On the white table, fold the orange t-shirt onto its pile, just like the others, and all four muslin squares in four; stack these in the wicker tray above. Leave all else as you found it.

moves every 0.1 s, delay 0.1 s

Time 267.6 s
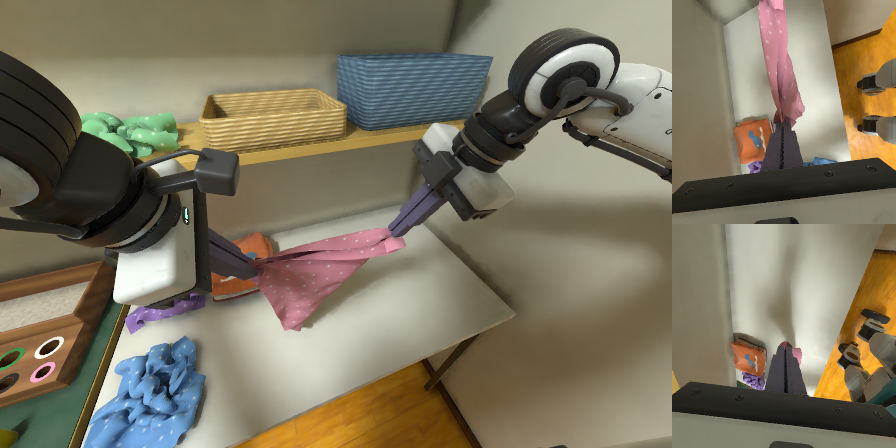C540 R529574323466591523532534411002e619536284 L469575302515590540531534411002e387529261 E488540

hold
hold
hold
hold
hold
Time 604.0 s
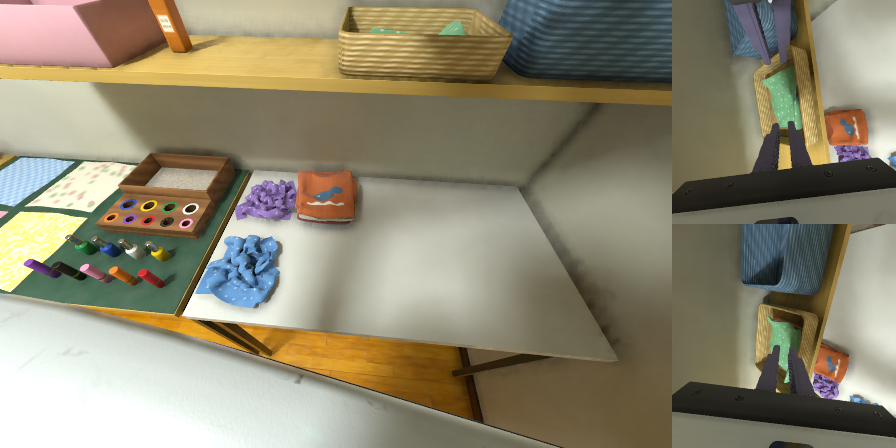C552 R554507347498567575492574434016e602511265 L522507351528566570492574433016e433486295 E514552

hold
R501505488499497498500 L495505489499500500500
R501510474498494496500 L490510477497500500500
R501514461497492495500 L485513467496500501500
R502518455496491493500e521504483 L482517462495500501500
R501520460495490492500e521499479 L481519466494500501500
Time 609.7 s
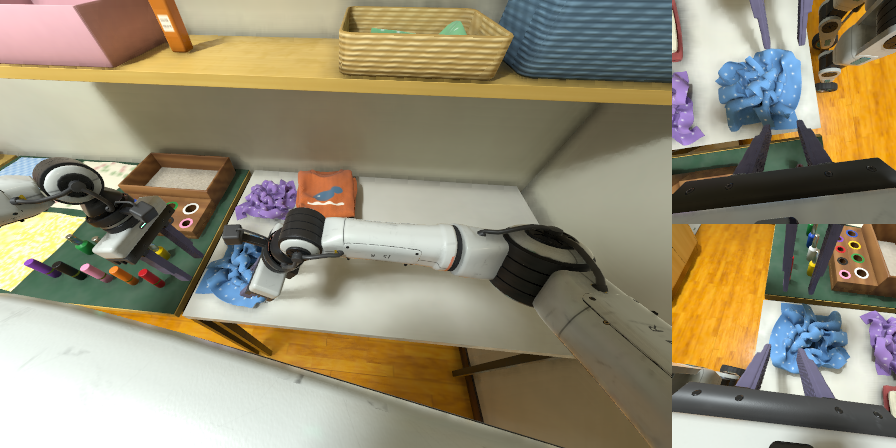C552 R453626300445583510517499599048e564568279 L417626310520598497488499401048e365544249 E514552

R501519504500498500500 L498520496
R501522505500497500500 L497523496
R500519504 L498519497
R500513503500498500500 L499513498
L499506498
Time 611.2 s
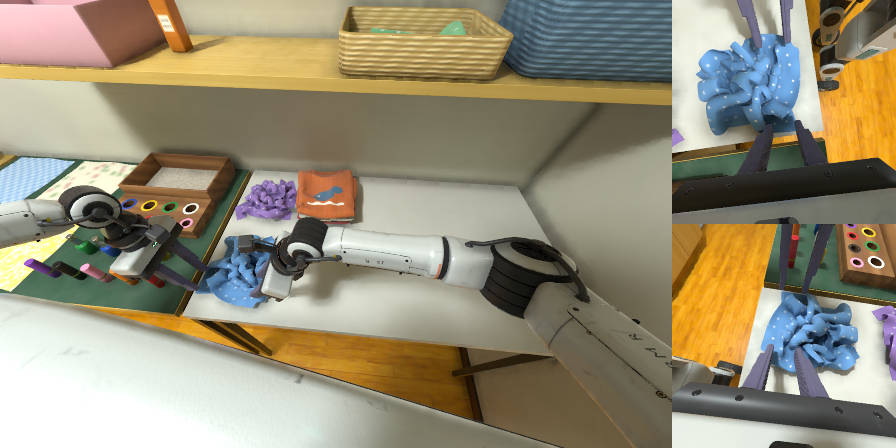C552 R453638303445583507511500599038e563573277 L416639308520598497488499401041e365543251 E514552

R500510500 L500511500
R500510500 L501510501
R500509500 L501508502
R500507500 L500506503
R500506500 L500505502
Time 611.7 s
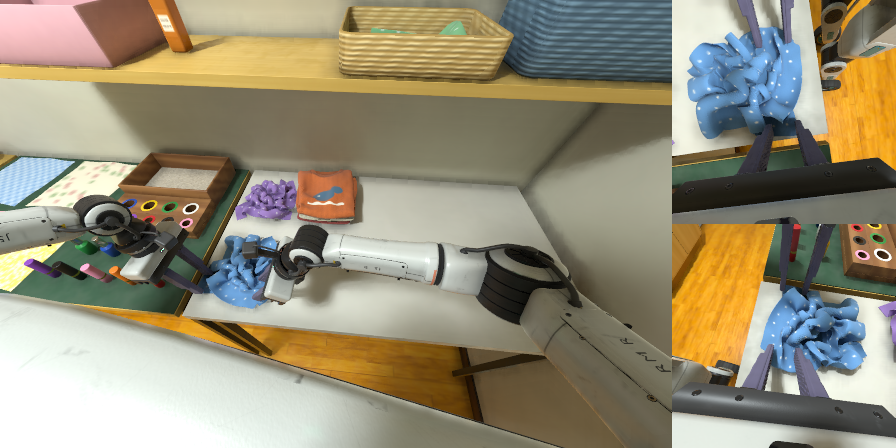C552 R454643303445583507511500599038e562575276 L416645308520598497488499401041e366542255 E514552

R500506500 L501504501
R500506500 L500504500
R500504500 L500503500
R500504500 L500502500
hold
hold
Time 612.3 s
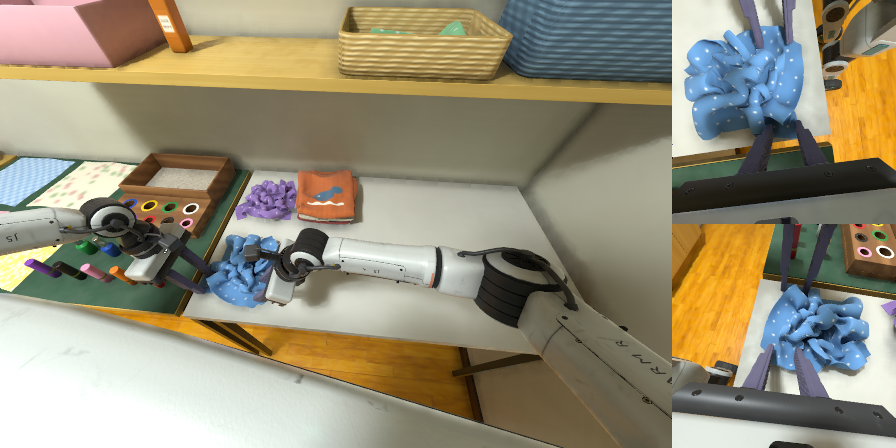C552 R453645303444583507511500599038e561577276 L416646309520598497488500401041e366542257 E514552

hold
R501504500500500500490 L500502500500500500490
R501504500500500500490
R501504500500500499490
hold
hold
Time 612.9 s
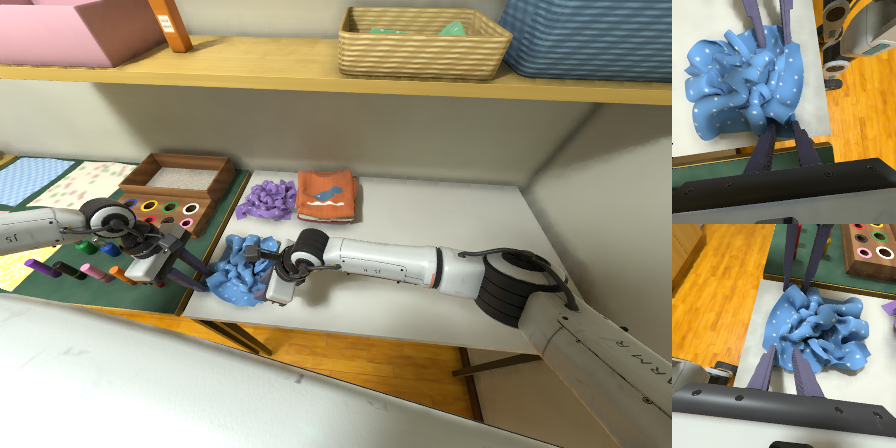C552 R453645303444582507511500599030e562577276 L416646309520598498488500401031e366542257 E514552

R501504500
hold
L499502500499500499504
R501504500500500499490 L499502500499500499490
R501504500500500499490 L499502500500500500490
R501504500500500499490 L500502500500500500490
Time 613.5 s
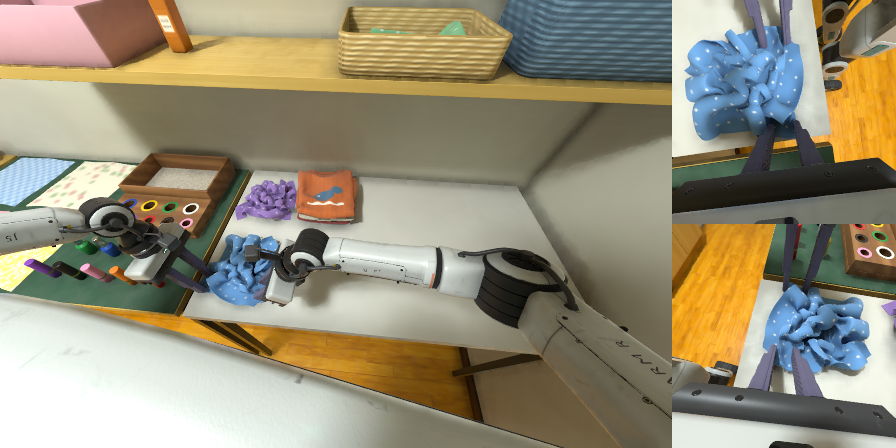C552 R453645303444582507511500599028e561577276 L416646309521598497488500401035e366542257 E514552

L500502500500500500490
L499502500500500500492
hold
hold
hold
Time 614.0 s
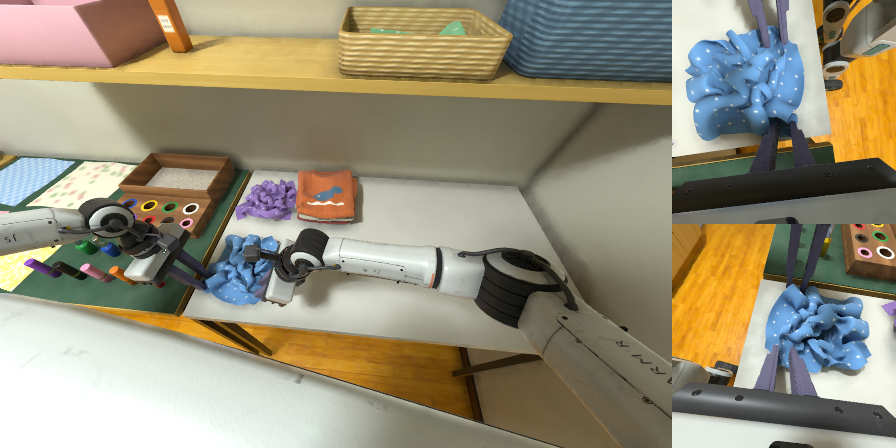C552 R453645303444582507511500599019e561577276 L416646309521598498488500401022e366542257 E514552

R501504500500501499492 L500502499499500500490
L500502499499500500490
hold
hold
hold
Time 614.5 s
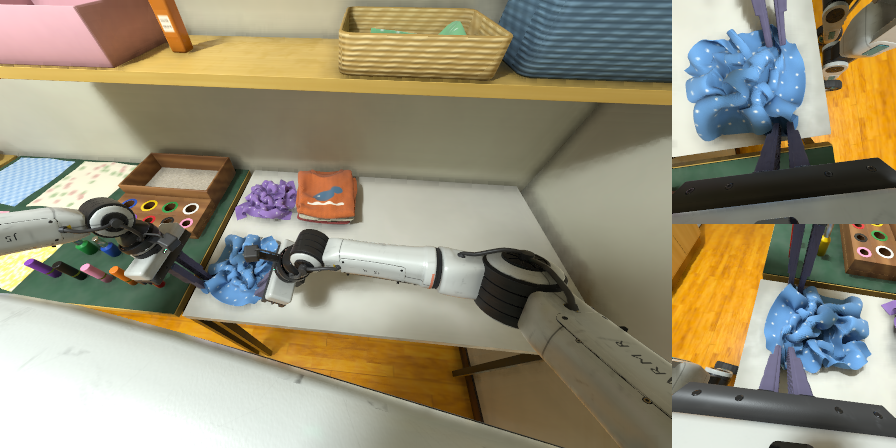C552 R453645303444583507512500599011e561577276 L416646309521598497488500401012e366542257 E514552

hold
L500502500500500500505
hold
R501504501500500499505 L499502500500500500496
R501504501500500499494 L499502500500500500492
R501504500500500499494 L500502500500500500492
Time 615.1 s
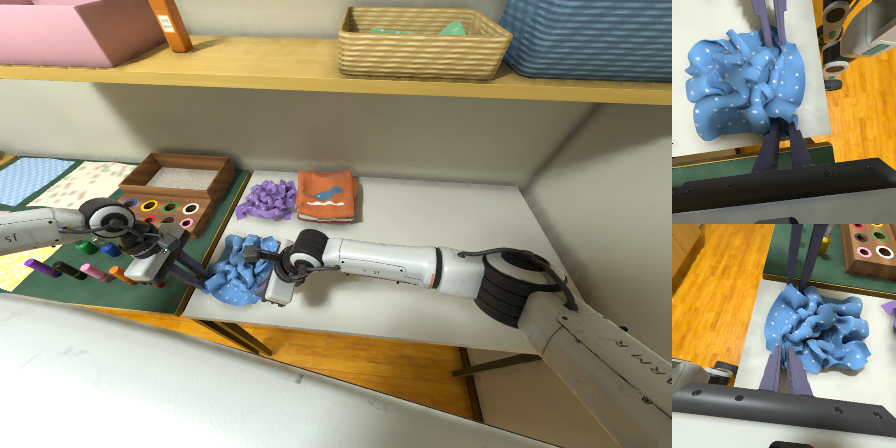C552 R453645303444583507512499599011e561577276 L416646309521598498488500401017e366542257 E514552

R501504500500500500492 L500502500500500500492
R501504500500500500493 L500502499499500500495
R501504501499500499495
R501504500
R501504500500500499500
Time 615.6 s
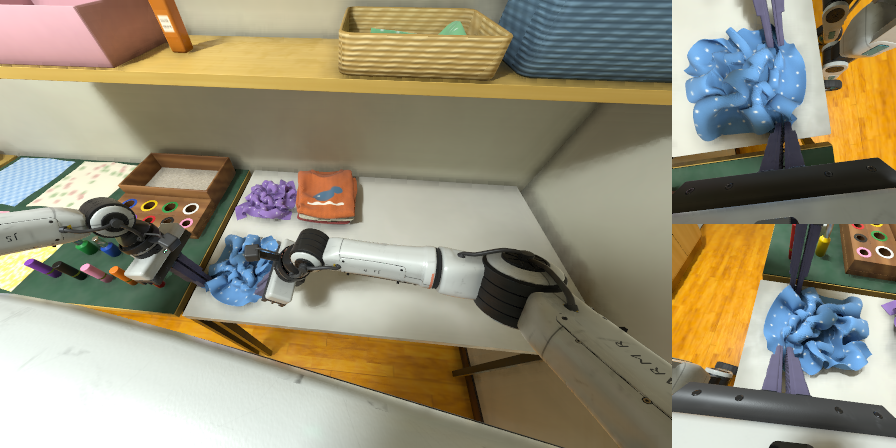C552 R453645303444582506512500599006e561577275 L416646309521598497488500401003e366542257 E514552

hold
hold
hold
L499502500500500500490
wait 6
R503499500 L500498500
R505493499 L500492499
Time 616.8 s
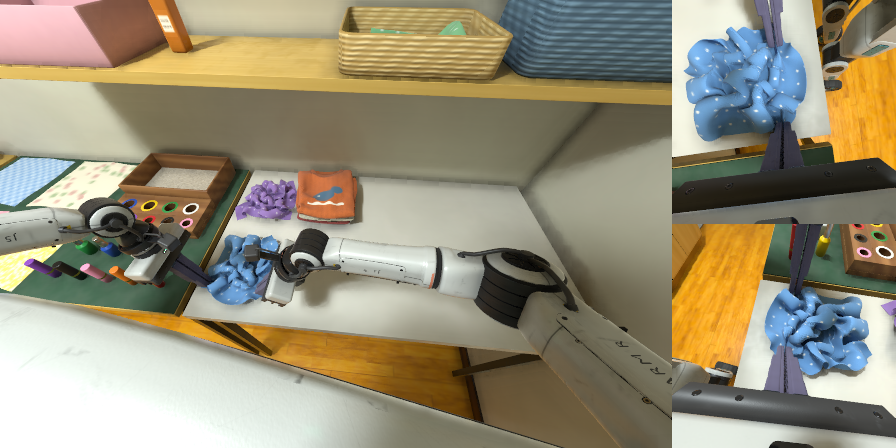C552 R453645303444582507512500599002e561577275 L416646309521598497488500401003e366542257 E514552

R508486498 L501484498
R510480498 L502479498
R512477498 L502478499
R514477498 L503477499
R515476499 L504476499500500499500
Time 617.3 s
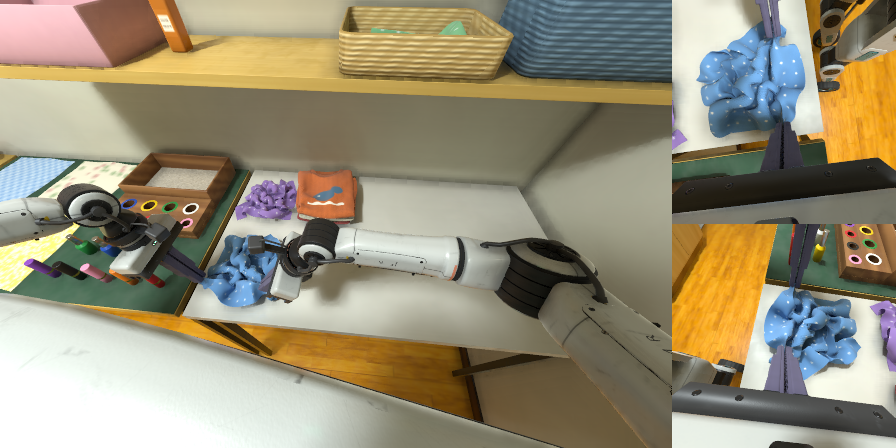C552 R458637302444583507512500599002e567573277 L417637308521598497488500401003e365542251 E514552

R517476499501500499500 L505475500501500498500
R520475499502500498500 L507474500501500497500
R523473499 L510473500501500497500
R526473500501499499500 L512472500502500497500
R527472500502499499500 L513472501502501496500
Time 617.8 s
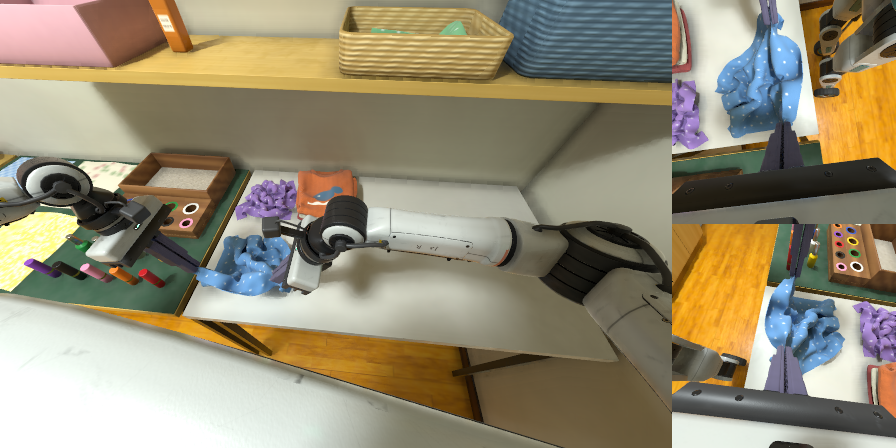C552 R468622301446583509512497599002e578565278 L420623308524597499489502401003e365543246 E514552

R528472500502500498500 L515471500501500496500
R529472501502500498500 L516471500501500497500
R529472501502500498500 L516472501502500497500
R528472501503500498500 L517472501503501496500
R528472502504500498500 L518471502504501496500
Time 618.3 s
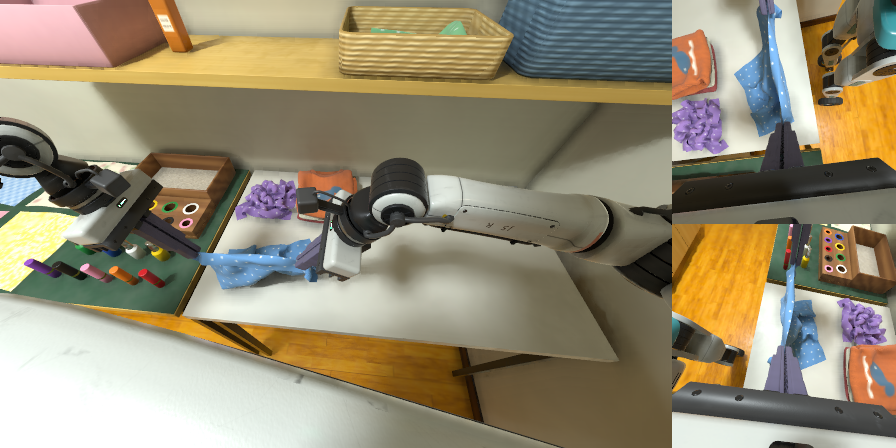C552 R486605301448584513512492599002e592555275 L429605308531595503489507401003e364543244 E514552

R530472504504500498500 L519471504505500496500
R531471506505500497500e523476489 L521471506505500497500
R532471506505500496500e522476488 L523471508505500497500
R534472507505501496500 L523471509505501497500
R535472507505501496500 L523471510506500497500
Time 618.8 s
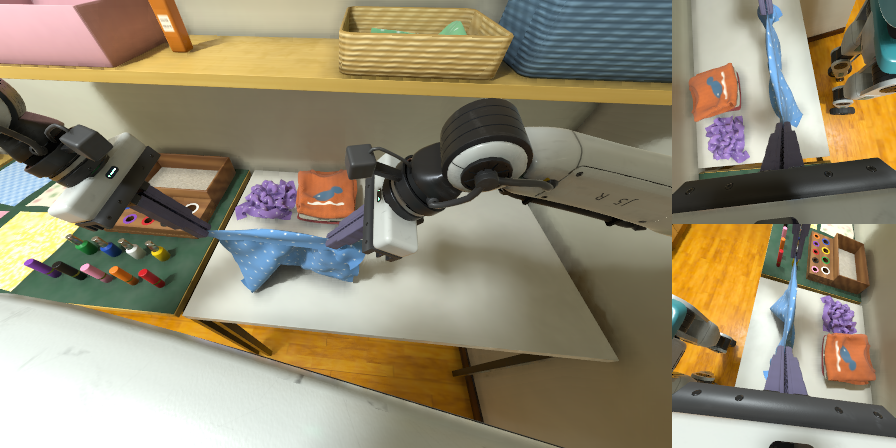C552 R500590303451585520511483598002e605544269 L440591310537592510488516402003e365542249 E514552

R536474508505501496500 L524472510506500497500
R538475509505501496500 L524474511506500497500
R539477510506501495500 L524476512506500498500
R540478511507502495500 L524477512507499499500
R541479512507502495500 L525478513509499500500
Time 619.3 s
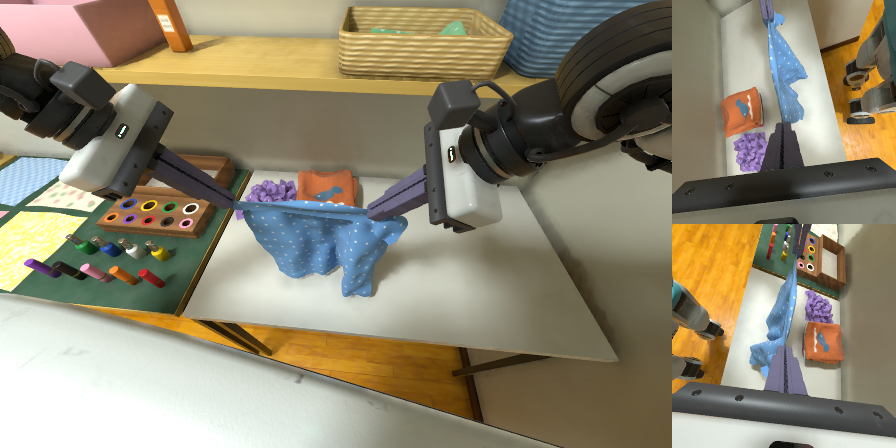C552 R519574307454583531511470595002e616537259 L458574315544587520488528405003e367538260 E514552

R543480513508502494500 L526478515510499500500
R544481515508503494500 L526480517509499500500e513481525
R545482516508503494500 L527481518509499501500e515479527
R546482517508503494500 L528481519510498501500
R546484518508503494500 L528483519509498501500
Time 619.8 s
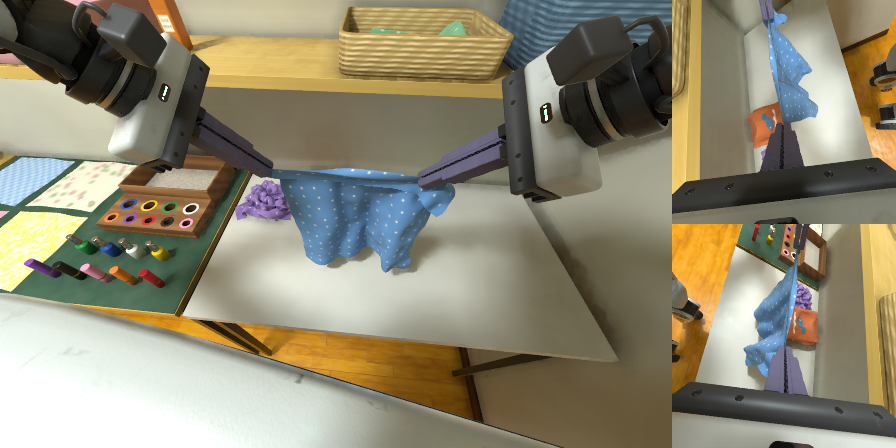C552 R539562314459580545510455589002e625534247 L476563322547581534489544411003e374529275 E514552

R539488515507503495500 L521487516507498501500
R530493511504503496500 L512492512505498501500
R521497506502503496500 L502496508503498501500
hold
hold
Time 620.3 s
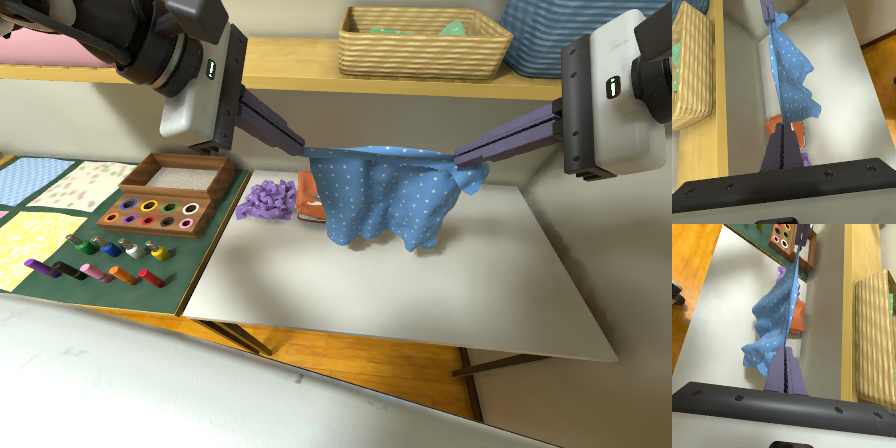C552 R550557319462576552509447584002e629535239 L488557327549577542490552415003e383523286 E514552

R510501502
hold
hold
hold
hold
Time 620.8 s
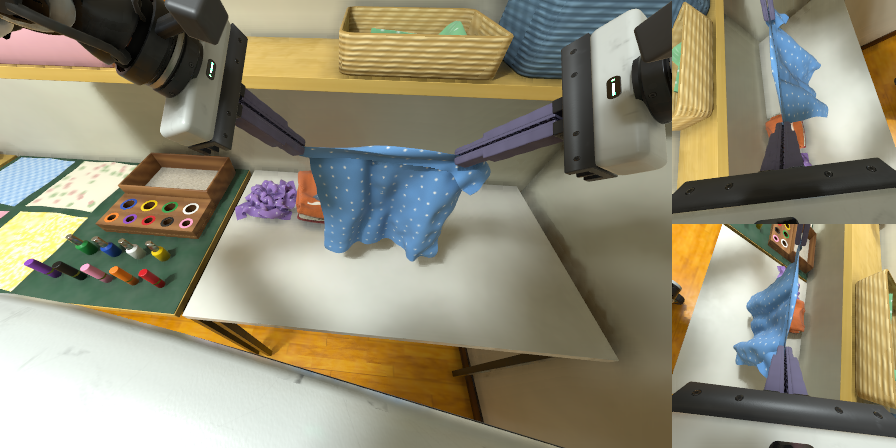C552 R550557319462576552509447584002e629535239 L488557327549577542490553416003e383523286 E514552

hold
hold
hold
hold
hold
